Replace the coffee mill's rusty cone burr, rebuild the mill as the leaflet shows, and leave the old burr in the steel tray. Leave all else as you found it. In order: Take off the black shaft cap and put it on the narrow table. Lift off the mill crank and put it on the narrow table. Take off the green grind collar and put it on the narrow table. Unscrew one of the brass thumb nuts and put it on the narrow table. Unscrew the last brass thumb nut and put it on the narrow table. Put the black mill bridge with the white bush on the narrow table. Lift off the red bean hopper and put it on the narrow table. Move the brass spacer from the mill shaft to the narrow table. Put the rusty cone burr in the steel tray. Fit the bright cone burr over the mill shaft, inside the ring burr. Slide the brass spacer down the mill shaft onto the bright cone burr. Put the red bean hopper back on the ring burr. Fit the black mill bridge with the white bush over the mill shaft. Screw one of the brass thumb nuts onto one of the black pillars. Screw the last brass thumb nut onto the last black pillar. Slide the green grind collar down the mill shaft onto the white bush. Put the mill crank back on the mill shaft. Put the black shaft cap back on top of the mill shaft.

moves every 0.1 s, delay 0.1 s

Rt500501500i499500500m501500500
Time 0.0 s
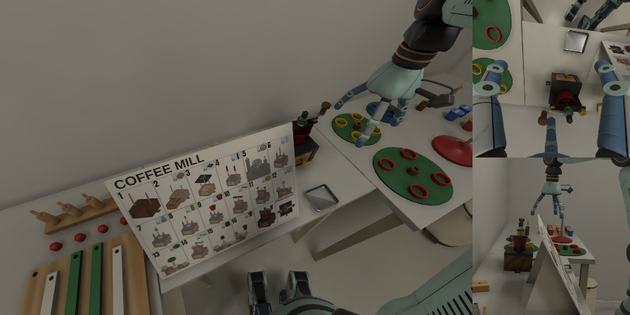C552 R584577339500600500400500499142t500418647i571541647m429541647e557511256

R496499503500498500500t500512500i490494500m510494500
R490498508500494500500
R482497514500488500500t500510499i491495499m509495499
R475496520500484500500t500507499i491495499m509495499
R472495523500482500500t500506500i490495500m510495500
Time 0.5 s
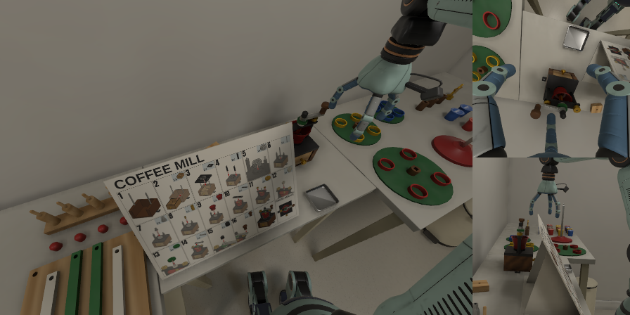C552 R577576345501600500401501483118t500432646i558533647m442533647e557512260

R471495524500481501500t500505500i490494500m510494500
R470495524500481501500t500506500i489494500m511494500
R470495524500481500500t500507500i490494500m510494500
R472495522500482500500t500508500i490494500m510494500
R475495520500484501500t500509500i490494500m510494500
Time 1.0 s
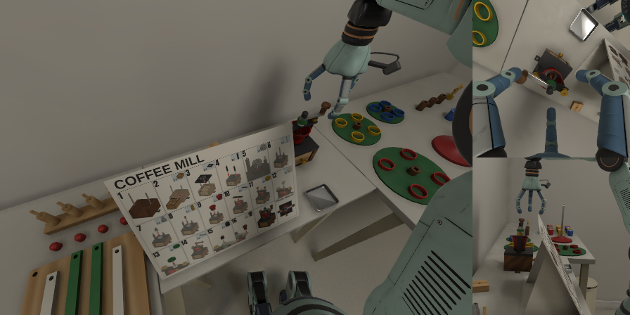C552 R559573358501600499415500447084t500444647i541524647m459524647e555517271

R481496516500488501500t500509500i490494500m510494500
R488498510501492501500t500509500i490494500m510494500
R494499505501496500500t500511500i490494500m510494500
Rt500512500i490494500m511494500
Rt500512500i490494500m510494500
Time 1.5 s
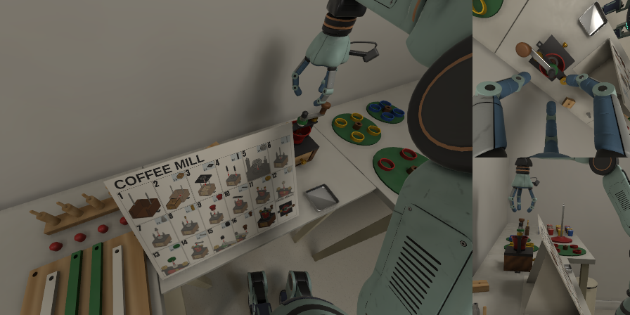C552 R555572362500600500421500438050t500461647i526515647m474515647e553520276

R500500500500500501500t500512500i495497500m505497500
Rt500512500i496498500m504498500
Rt500501500i498499499m503498499
Rt500503499i492496498m507496498
Rt500502500i499500500m501500500
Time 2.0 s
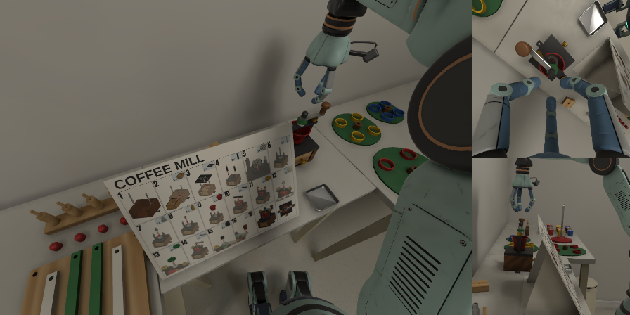C552 R554572362500600500421500438034t500470646i520512646m481511646e553520276

R500501500500506500500t500505499i497498499m503498499
R500502500500516500500t500507498i495496497m506496497
R500505500500529500500t500501500i501500500m499500500
R499509499500541499500t500502499i498499499m502499499
R499513499499549499500t500499501i505503502m494503502
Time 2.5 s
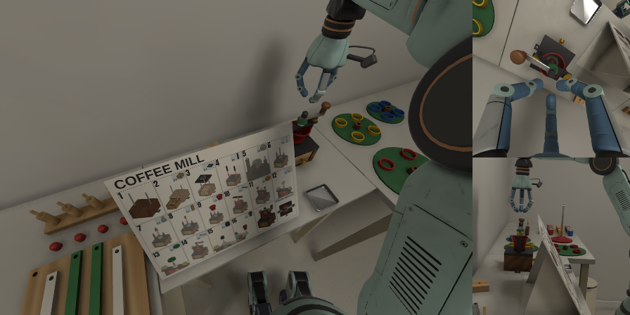C552 R554574362500600500403500475025t500476645i517510645m484509645e553520276

R499514500500550500500t500500501
R499516500500547500500
R500517499500543500500
R500516499500532500500
R500513499500520500500
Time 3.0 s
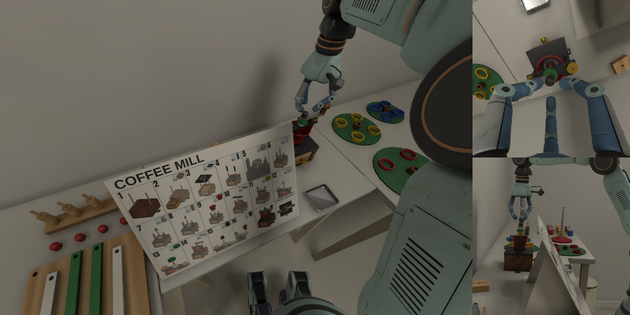C552 R554583362500600500417500556031t500476646i520512646m479511646e553519275

R499508500500510500500
R499504500
R500502500
hold
hold
Rt500501500
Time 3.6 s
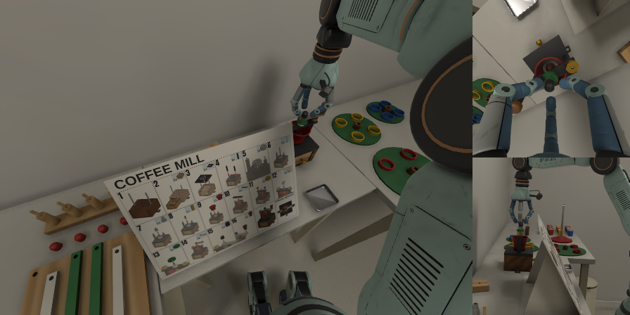C552 R554585362500600500420500561032t500476646i520512646m479511646e553519275

R501502500t500504500i497498500m504498500
R502505500t500504500
R502505500t500504500i496498500
R501504500t500504500i496498500m504498500
Rt500504500
Rt500504500i496498500m504498500
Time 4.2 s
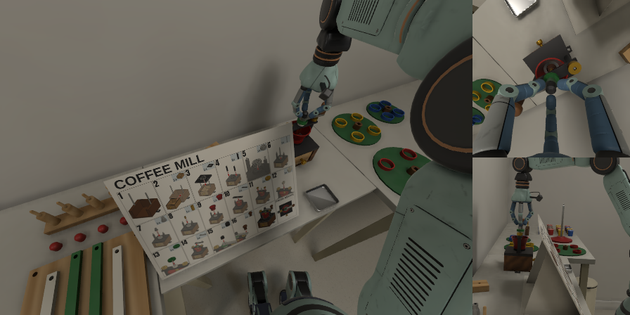C552 R555587362500600500420500560020t500483646i516509646m484509646e553519276

Rt500504500i496498500m504498500
Rt500504500m504498500
Rt500501500i500499500m501500500
Rt500510495i488493493m513493493
Rt500519488i476486483m524486482
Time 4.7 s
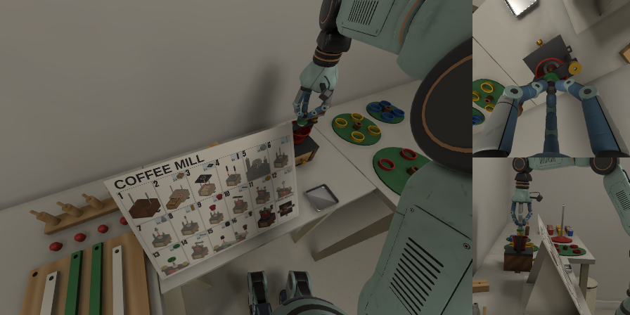C552 R555587362500600500420500560015t500485647i514508647m486508647e553519276

Rt500526483i468482474m532481473
Ri470483475m531482474
Rt500524485
R501499500t500519489i476487483m525485482
Rt500516491i478488486m522486485
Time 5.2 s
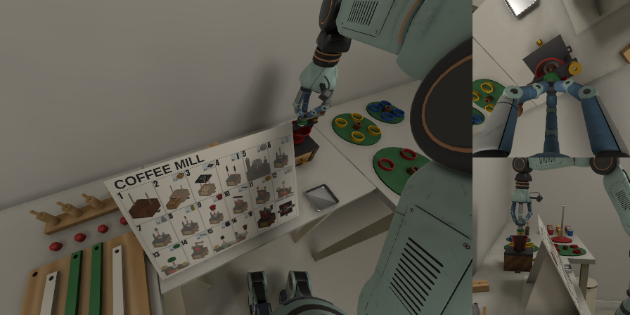C552 R555587362500600500420500560011t500487645i512507645m488508646e553519276

R501499501
R501498501m522486484
R501496500
R501495500t500519488i474487481m525484481
R500494500t500522487i472485479m527482478
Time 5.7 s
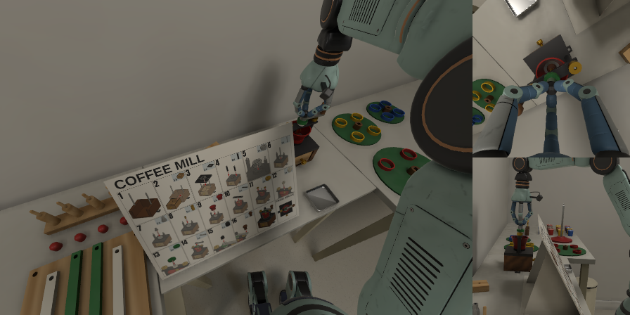C552 R555587362500600500420500560012t500487646i512507646m488508646e554519276

R500492500t500524485i469484475m530481475
R500491500t500522487i472485479m528483478
R500492500t500516491i478489485m522486484
R500495500
hold
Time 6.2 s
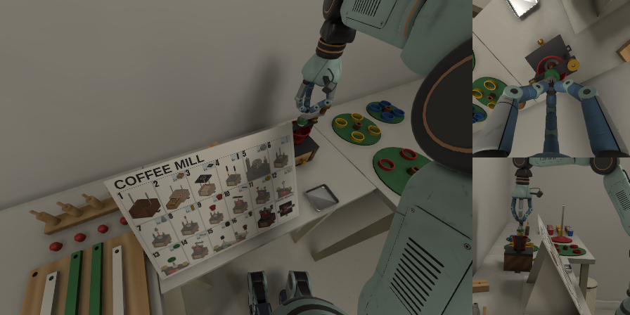C552 R555582362500600500420500560011t500487646i512507645m487507646e553519275

Rm523486484
hold
R501499500t500516492i480489487m521487486
R505493498500499500500t500514493i482491489m519489488
R511489496500497500500t500512493i484492490m517490489
R524496490500495500500t500512494i485493491m516491490
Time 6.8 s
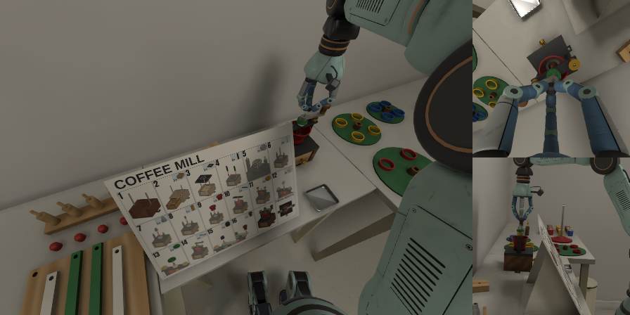C552 R559579361500600500418500558012t500486646i512507645m487507646e554519275

R537507485500492500500t500511494i486493492m515491491
R543518483500491500500t500510495i487493493
R542525483500491500500
R540531484500491500500t500512494i485492491m517490489
R539534484500491499500t500513493i483491490m519490488
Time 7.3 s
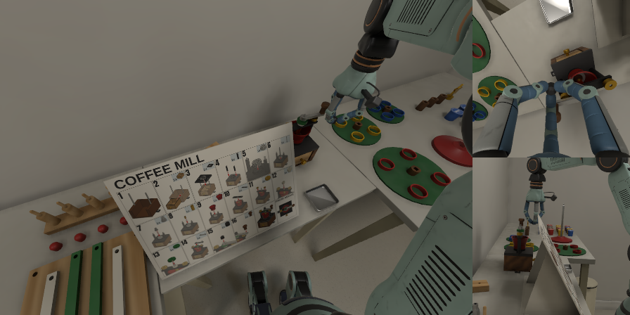C552 R581592352499600500410499543012t500486646i512507646m487507646e559516269

R537536485500492499500t500514493i483491489m519489488
R534538486500493500500
R531541487500494500500
R528544488500494499500i483491490
R524546490500495499500
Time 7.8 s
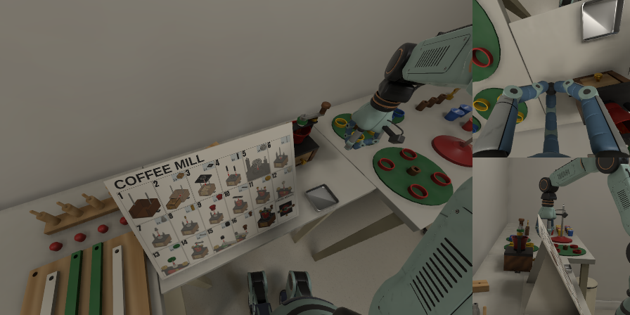C552 R598615345499600500405499531012t500486646i512507645m487507646e565518272

R519547492500496499500
R512542495500497499500
R507535497
R503524499
R500513500
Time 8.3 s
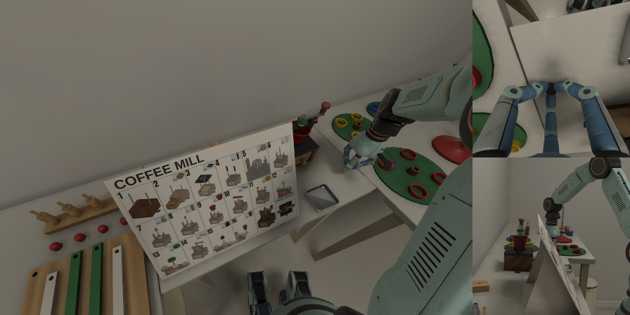C552 R604633343500600500404500528012t500486646i512507645m487507646e570523279

R499506500
hold
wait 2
R500500500t500507497i492495496m510495495
R500501500t500501500i499500500m501500500
Rt500498500i502501500m498501500
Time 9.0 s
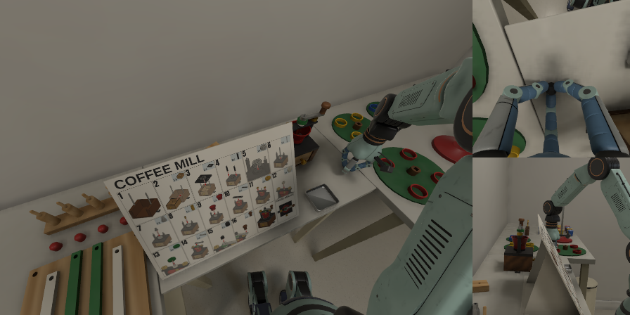C552 R603635343500600500404500528013t500485646i512507646m486508646e570524279

R500498500t500496500i503502500m497502500
R500489500t500490500i508505500m492505500
R499477501t500490500i509505500m492505500
R495463502500501500500t500493500i507504500m494503500
R490452504500502500500
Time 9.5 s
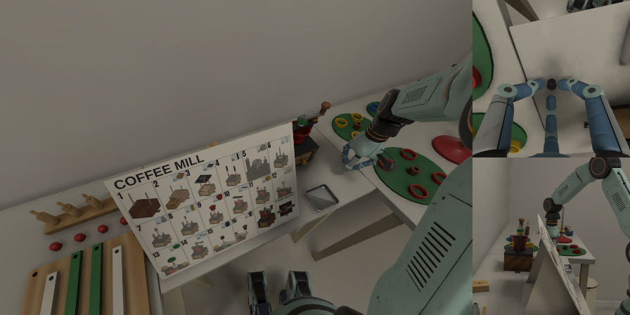C552 R602625343500600500404500529034t500475646i521512646m478512646e568521275

R485449506500503500500
R481451508500504501500
R476452511500505501500
R471455512500506500500
R467459513499507500500
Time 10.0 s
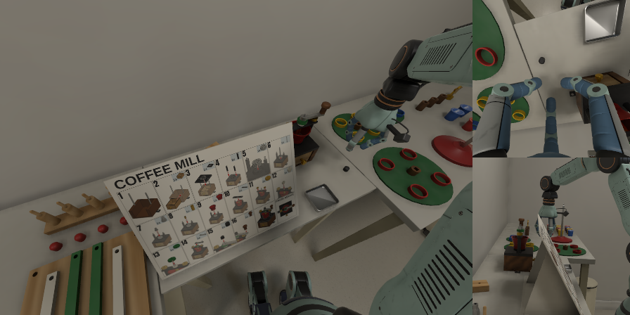C552 R592600347500600501407500535036t500474646i522513646m477513646e561516268

R464463515499508501500
R460468517500508501500
R457473517500509500500
R454480518500510500500
R453489519500510501500
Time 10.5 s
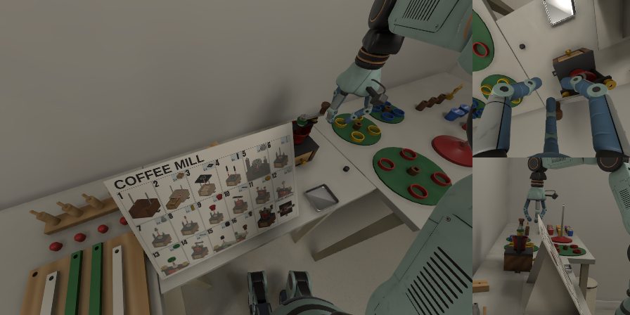C552 R568581357501600500415501552036t500474646i523513646m477513646e556517271

R460505516500508501500
R470518512500506501500
R483520506500504501500
R494516502
R500509500
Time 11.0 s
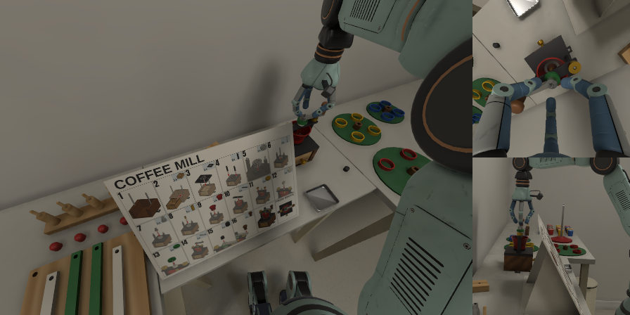C552 R554587362500600499420500560036t500474646i523513646m477513646e553520276

R501503500501500500500
hold
hold
R500502500t500504500i497498500m504498500
R500505499
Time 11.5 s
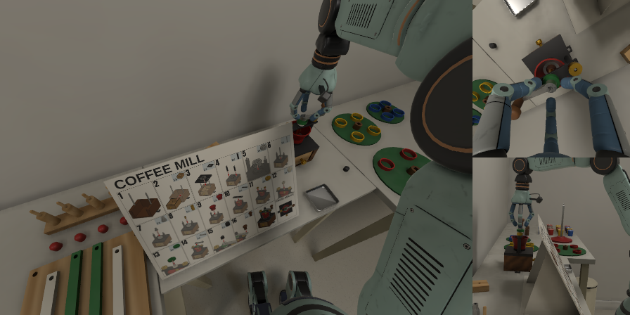C552 R554589362500600500420500560035t500475646i522513646m478512646e553519276

R500505499t500504500m504498500
R500504500t500504500i497498500m504498500
Rt500504500i497498500m504498500
Rt500504500i497498500m504498500
Rt500504500i497498500m504498500
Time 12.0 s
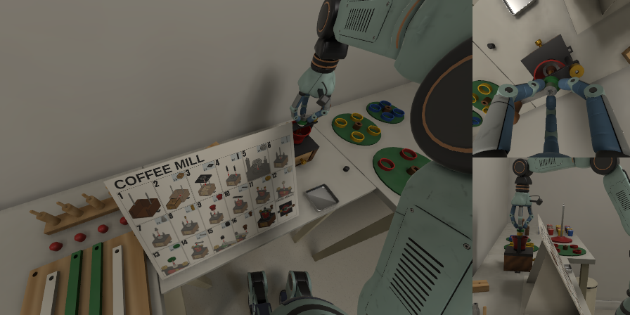C552 R554591362500600500420500560023t500481646i518510646m483509647e553519276

Rt500505500i497498500m504498500
Rt500499500i497498501m499500500
Ri496498501m499500500
Rt500505498i496498498m506496497
Rt500511495i490494493m514492493
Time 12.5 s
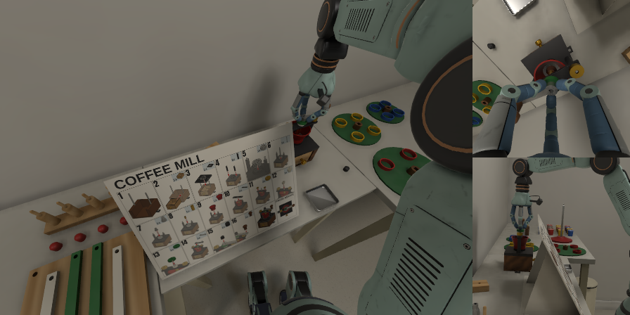C552 R554591362500600500420500560020t500481647i515508647m484509647e553519276

R501499500t500513495i488493492m516491492
R500496500
R500484500
R501471500
R505468496500502500500
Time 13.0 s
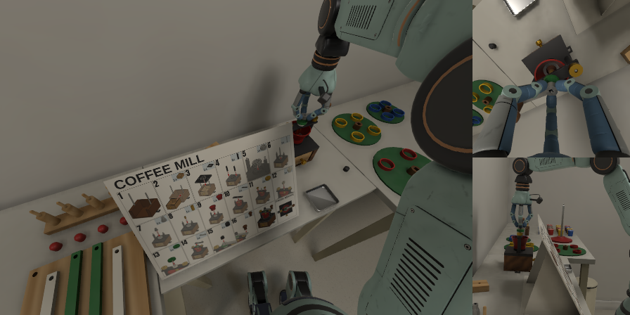C552 R555586362500600500420500560016t500484646i514508646m486509647e553519275

R510475492500504500500i487493493m515491492
R519493485500507500500t500513494i486492492m517490490
R527510479499510500500t500515493i484491491m519488489
R530524476499511500500t500515492i483491490m519488488
R529532477500511500500
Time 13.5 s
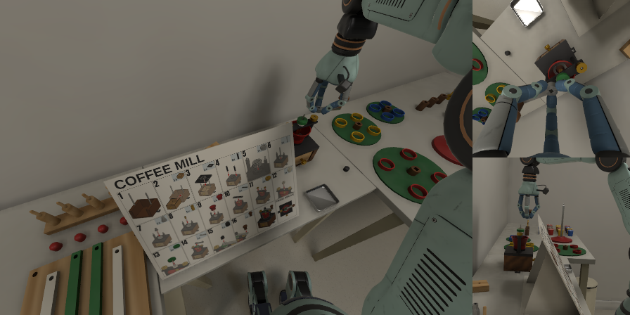C552 R566583353499600500430500571016t500485646i514508646m486509647e556515267

R527536478500510499500
R527538479500510499500
R525539480500509499500
R524541481500509500500
R522542482500508500500
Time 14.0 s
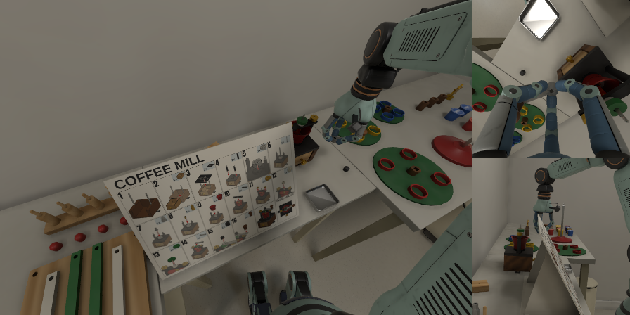C552 R579602343500600500443500582015t500485646i514508646m486509647e558513263

R520543484500507499500
R517544486500507499500
R514544488500506500500
R510539491500504500500
R506531495
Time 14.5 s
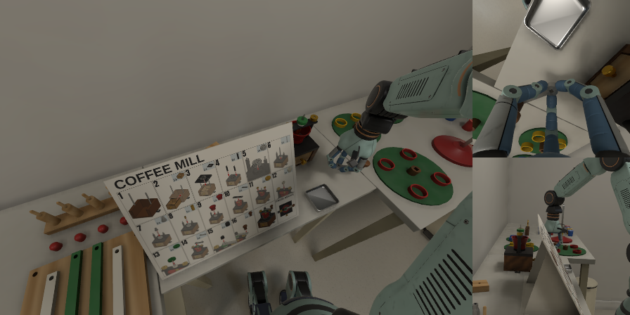C552 R588627335499600500454499589015t500485646i514508646m486509647e562516269

R503521498500501499500
R501512499
R500505500t500512494i486493493m517489490
Rt501510495i489494494m514491492
Ri488494494
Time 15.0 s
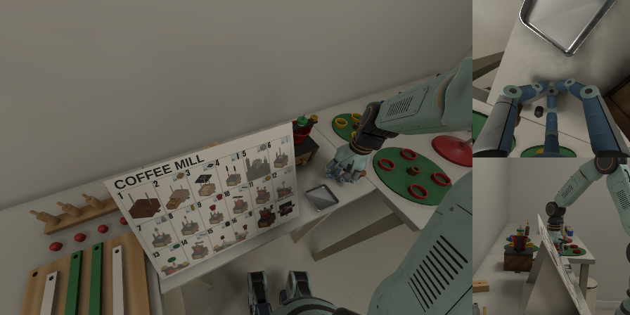C552 R590635334500600500455500589016t500485646i514509646m487509646e563518272

hold
Rt500508496i491495495m511493494
R500501500t500503499i497498498m504497498
Rt500499500i501501500m499500500
Rt500497500i503502500m497501500
R499499500t500495500i504502500m496502500
R498490501500499500500t500484500i512507500m486507500
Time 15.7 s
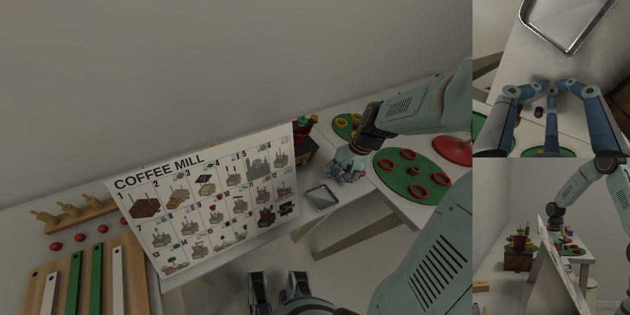C552 R590635334500600500455500589022t500482646i517510647m484510647e563518272

R496479503500496500500t500487500i510506500m488506500
R491467508500492500500t500491500
R486459512500489500500i503501500m497501500
R482456515500486500500
R480456516499484501500
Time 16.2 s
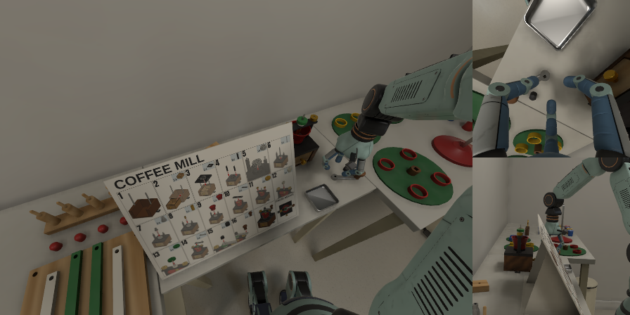C552 R584617339501600501441500581047t500468646i527516647m473516647e559514265

R478457518499482501500
R477458519500481500500
R475459520500480500500
R474461521500479501500
R472463523500478501500
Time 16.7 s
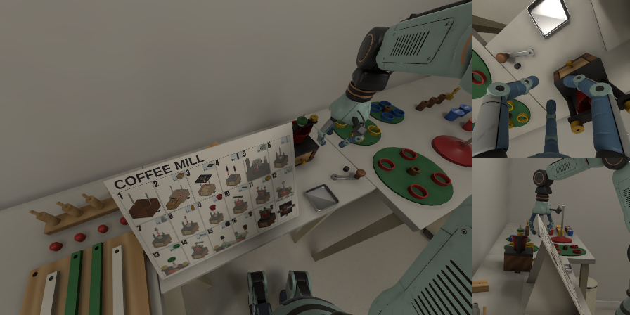C552 R572596348501600500418501557047t500468646i527515647m472516647e556514266

R471467524500477500500
R471477524500476500500
R473490523500478501500
R479507517500483501500
R487521510500490501500
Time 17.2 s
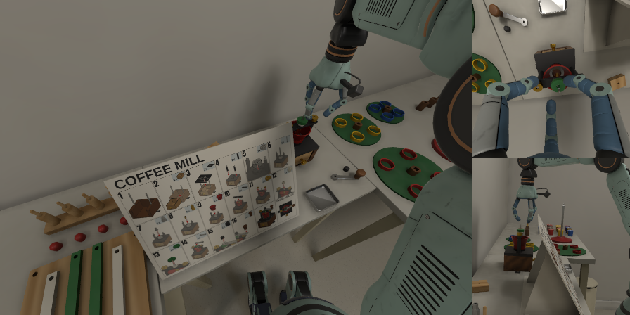C552 R556584361500600499401500516047t500468646i527515647m472516647e554519274

R494522504501495500500
R498515501
R500507500
R500503500
hold
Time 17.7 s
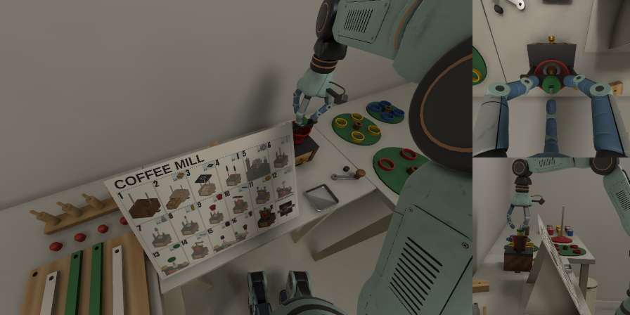C552 R554591362500600500401500512047t500468646i527515647m472516647e553520276

R500500500
hold
hold
R500503500t500505500i496498500m505497500
R500505499
R500505500i496498500m505497500
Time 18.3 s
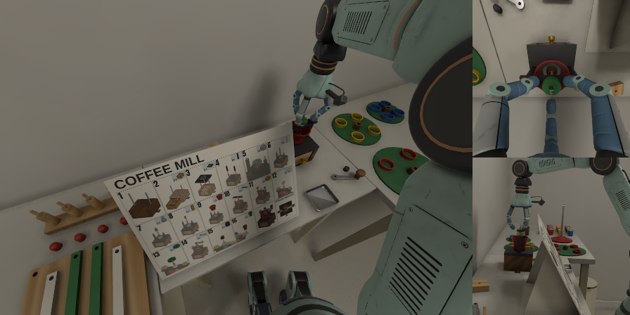C552 R554593362500600500401500512040t500472646i525514647m476514647e553520276

R500503500t500505500i496498500m505497500
R500502500i496498500m505497500
Rt500504500i496498500m505497500
Rt500505500i496497500m505497500
Rt500501500i499499500m502499499
Rt500504498i494496497m507496496
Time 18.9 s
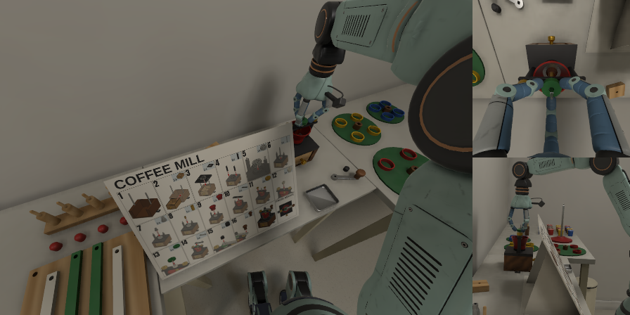C552 R554593362500600500401500512029t500477647i521512647m481511648e553520276

Rt500508496i488494494m512493493
R500500500t500511495i486492492m515492492
R500498500i486493493m514492493
R500491500t500506497i491495496m509495496
R500483500
